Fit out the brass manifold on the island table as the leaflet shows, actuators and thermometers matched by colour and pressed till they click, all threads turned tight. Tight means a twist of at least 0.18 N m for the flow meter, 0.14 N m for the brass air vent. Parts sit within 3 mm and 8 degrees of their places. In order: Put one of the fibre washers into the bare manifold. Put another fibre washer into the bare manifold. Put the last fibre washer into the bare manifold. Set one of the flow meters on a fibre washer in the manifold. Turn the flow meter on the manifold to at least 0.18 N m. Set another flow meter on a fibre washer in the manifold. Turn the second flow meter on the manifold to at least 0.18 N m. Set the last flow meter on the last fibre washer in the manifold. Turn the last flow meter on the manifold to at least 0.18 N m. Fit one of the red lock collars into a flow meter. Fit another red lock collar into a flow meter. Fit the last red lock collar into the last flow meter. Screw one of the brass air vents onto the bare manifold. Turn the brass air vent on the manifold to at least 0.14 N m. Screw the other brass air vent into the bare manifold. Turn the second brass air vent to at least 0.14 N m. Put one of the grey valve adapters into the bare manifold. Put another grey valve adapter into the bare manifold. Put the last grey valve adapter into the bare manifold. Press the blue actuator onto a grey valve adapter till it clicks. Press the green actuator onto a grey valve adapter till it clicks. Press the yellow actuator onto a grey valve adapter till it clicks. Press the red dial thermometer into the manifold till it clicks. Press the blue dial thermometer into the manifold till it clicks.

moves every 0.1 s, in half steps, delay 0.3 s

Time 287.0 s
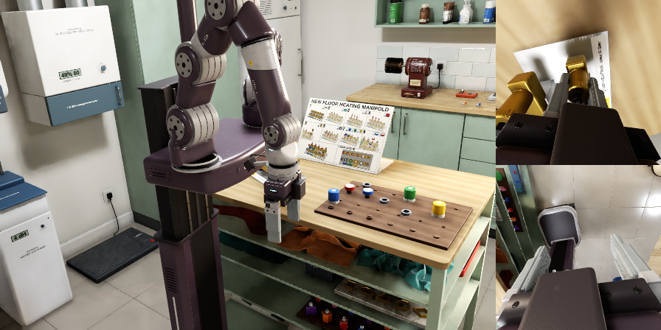C521 R512621465499600500451500413094e490500483 L520665674500600500400500490040e516541654

L499498498500426500500
L499500498500404500500
L499500498500400500500
L499498498502400499500
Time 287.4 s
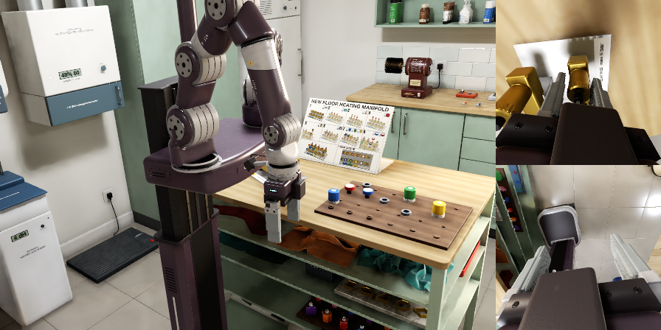C521 R512621465499600500451500413094e490500483 L520665674500600500411500455037e517541653

L499498498501398497500
L499498498499398498500
L499498498500400500500
L499498498500400500500
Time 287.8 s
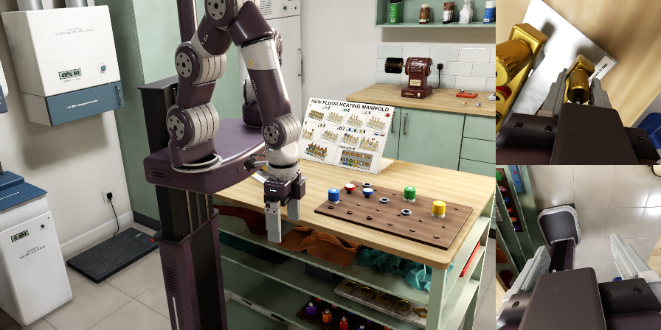C521 R512621465499600500451500413094e490500483 L520665674500600500457500410037e516541653

L499498498499398498500
L499498498499398498500
L499498498500400500500
L501498497500400500500
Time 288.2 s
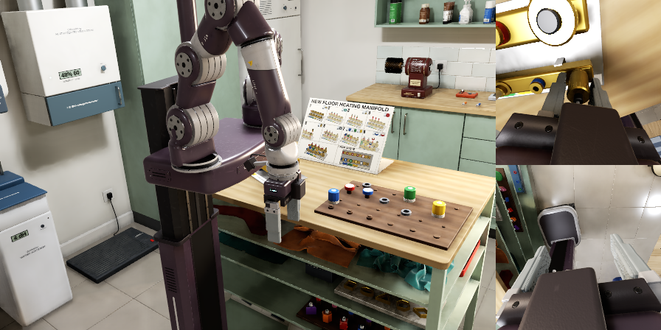C521 R512621465499600500451500413094e490500483 L520665674500600500532500405037e516541654

L501500497500400500500
L499500498500398500500
L499498498501398497500
Re500498500 L499498498501398497500e497502492
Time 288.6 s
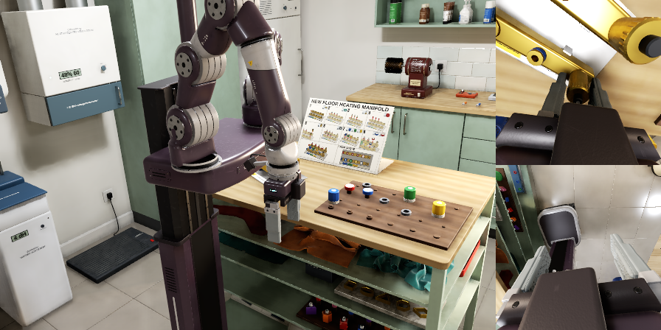C521 R512621465499600500451500413094e490500483 L520665674499600500592500461037e517541654

L499498498500400500500
L500498500500400500500
L499498498499400498500
L499498498501398497500
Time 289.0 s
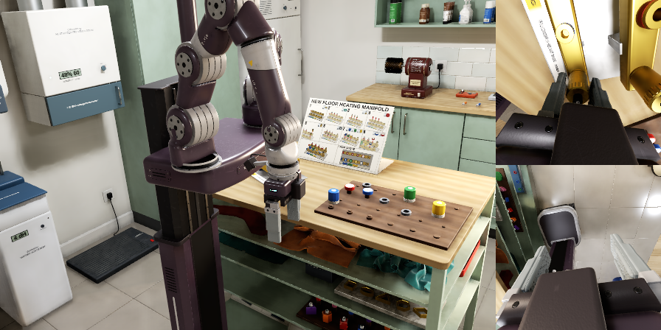C521 R512621465500600500451500413094e491500483 L520665674500600500593500536037e516541653

L499498498502402499500
L499498498500434500500
L502498499500474500500
hold
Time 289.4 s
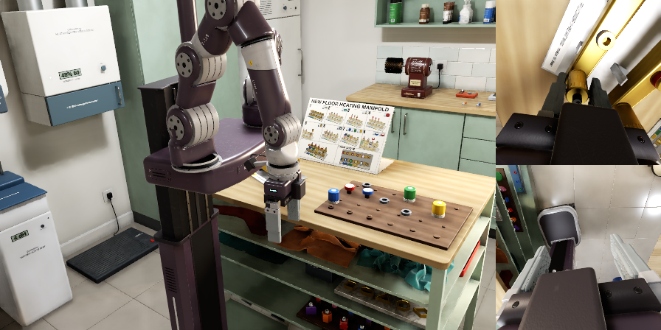C521 R512621465499600500451500413094e491500483 L520665674500600500546500589037e516541653

L499498498500500500463
hold
hold
hold
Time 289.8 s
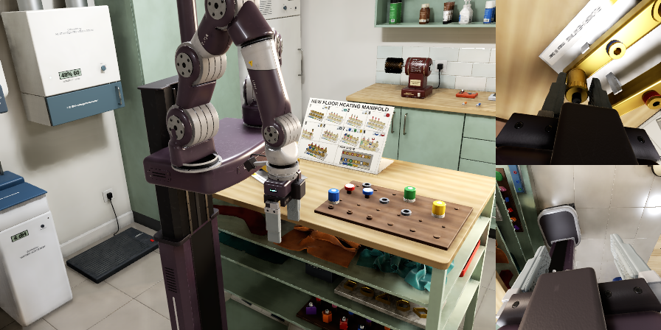C521 R512621465499600500451500413094e491500483 L520665673500600500541500591029e516541653

L498498501500502500500
L498498501500530500500
L498498501500566500500
L498498501500586500500
L498498501500590500500
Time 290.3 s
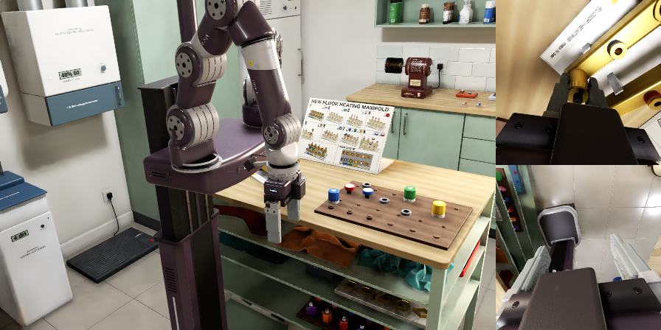C521 R512621465499600500451500413094e491500483 L520665673500600500549500587029e516541653

L498498501501590502500
L498498501501590502500
L499498503501590502500
L499498503501590502500
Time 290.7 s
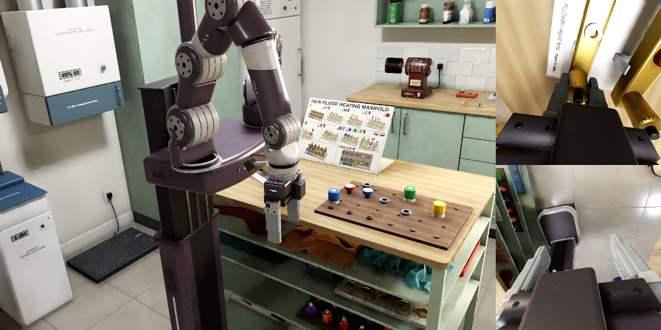C521 R512621465499600500451500413094e491500483 L520665673500600500592500540029e516541653

L499498503501590502500
L499498503501590502500
Re500498500 L499498503501578502500e500502493
L501498502503560501500
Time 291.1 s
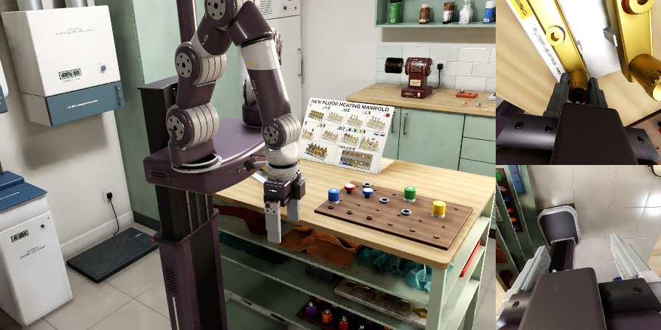C521 R512621465500600500451500413094e491500483 L520665673500600499594500466029e516541654

L501498502503550501500
L501498502501548502500
L501498502503534501500
hold
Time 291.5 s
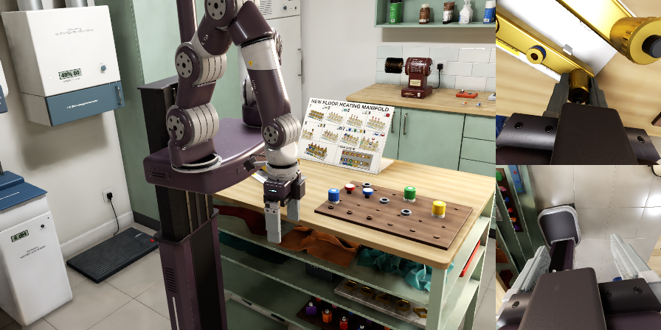C521 R511621465500600500451500413094e491500483 L520665673500600499571499429029e516541653

L500498500500506500500
hold
hold
L500498500500504500513
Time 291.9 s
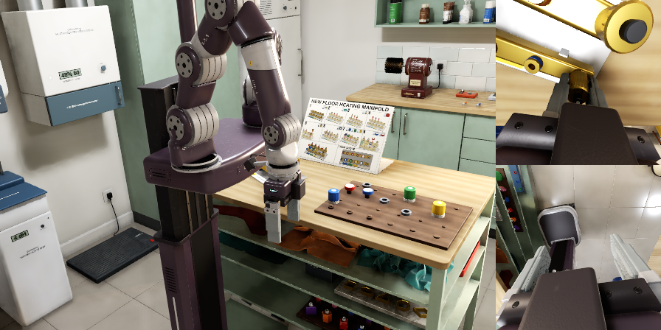C521 R512621465499600500451500413094e491500483 L520665674500600500564500423029e516541653

hold
hold
hold
hold
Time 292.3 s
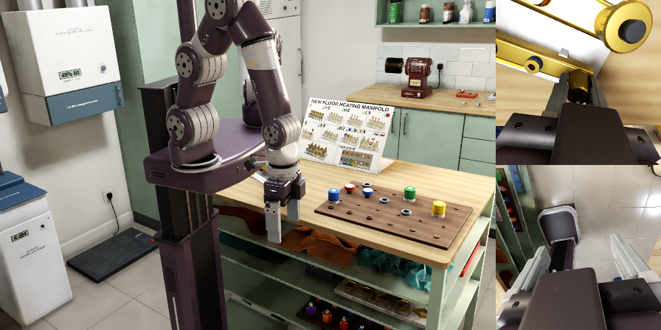C521 R512621465499600500451500413094e491500483 L520665674500600500563500422042e516541653

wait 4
L499498498
L498498497
hold
hold
hold
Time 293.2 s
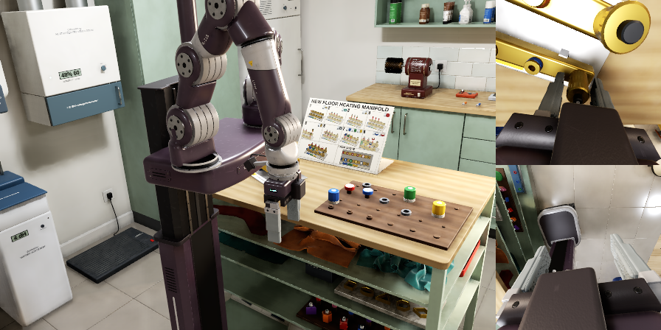C521 R512621465499600500451500413094e491500483 L520665674500600500562500422042e516541653

L501478497
L502456496
L511434491
L524424482500502500506
L551444468502504499500
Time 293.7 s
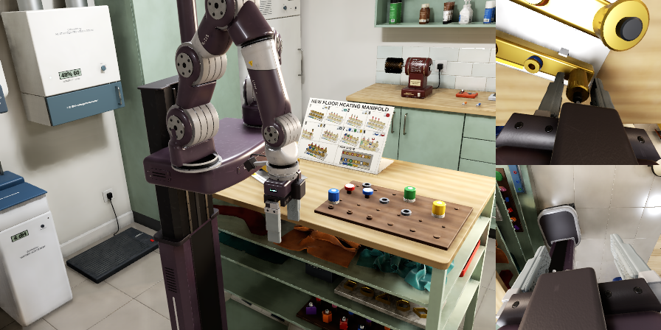C521 R512621465499600500451500413094e491500483 L520660673500600500562500422042e516537651

L575474454
L588500448499504498500
L590514449499506498500
L590522449500506496500
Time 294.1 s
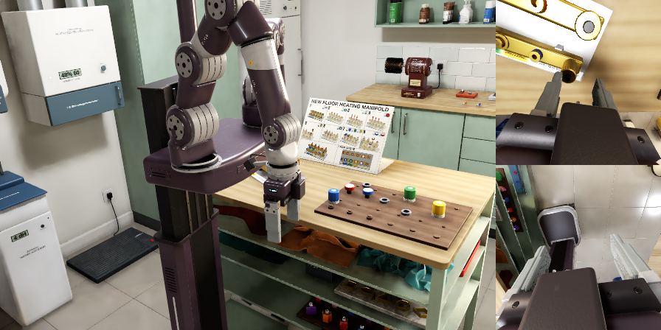C521 R511621465500600500451500413094e491500483 L528649669500600501561501421048e522527643

L590524451501506494500
L592524455500506496500
L595522460500506496500
L597522466500506496500
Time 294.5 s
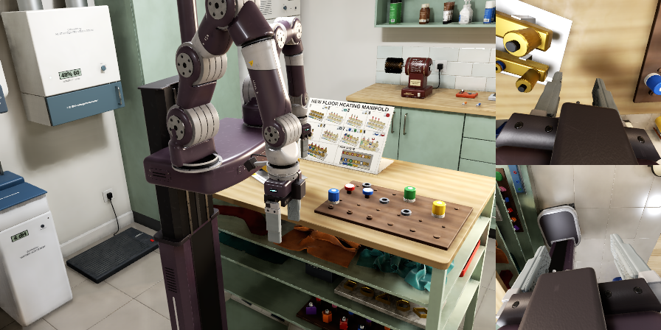C521 R512621465499600500451500413094e491500483 L549653657501600502557501418048e536529638

L597524470502506496500
L600524476502506496500
L599524478500506496500
L600522483500506496500
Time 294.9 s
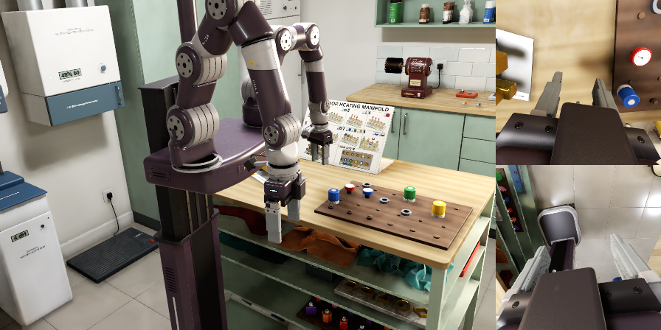C521 R512621465499600500451500413094e491500483 L567658651502600502554501416048e550536633

L598524487501506494500
L596528488501506494500
L590530489500504496500
L569530490
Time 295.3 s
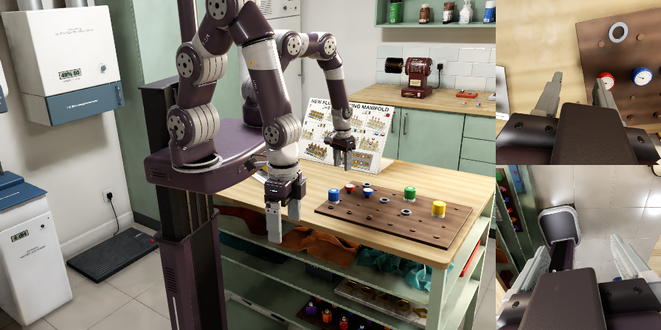C521 R512621465499600500451500413094e491500483 L588663647504600503551501414048e562544628

L542526492501502497500
L518516496
hold
hold
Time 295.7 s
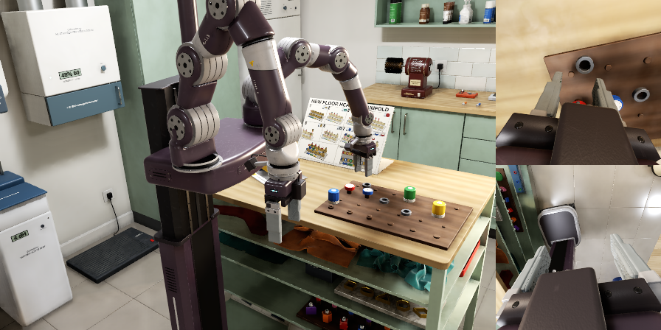C521 R512621465499600500451500413094e491500483 L605670645505600503549500413048e569555625

hold
hold
hold
L498498501
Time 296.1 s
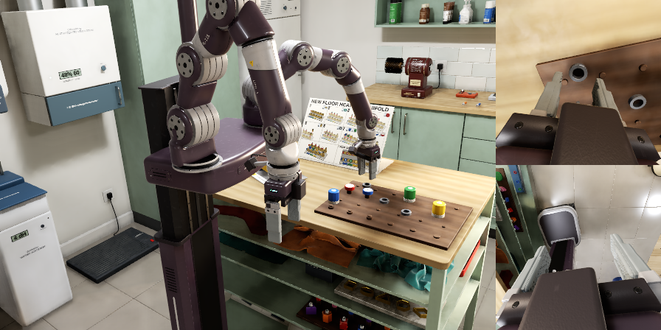C521 R512621465499600500451500413094e491500483 L607672644506600503548500412048e570556625

hold
L497496502
hold
hold
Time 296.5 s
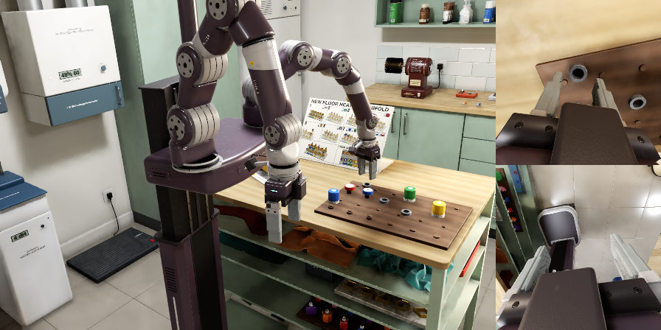C521 R512621465499600500451500413094e491500483 L607672645506600503548500412048e570556625

hold
L498508497
L498520497
L498528497
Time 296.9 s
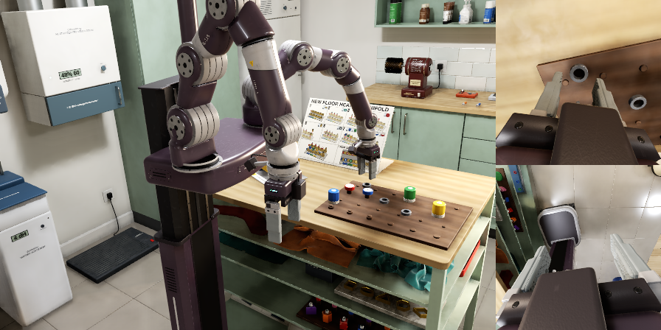C521 R512621465499600500451500413094e491500483 L607672645506600503548500412048e569556626

L499530498
L497528499
L497522499
L497514499
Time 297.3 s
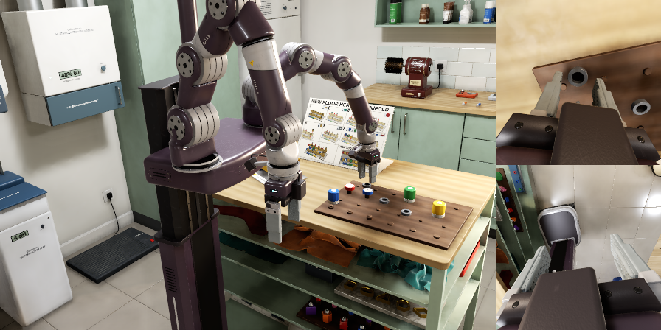C521 R512621465499600500451500413094e491500483 L607678644506600503548500412048e570561626

L497508499
hold
hold
L497498499500500500460
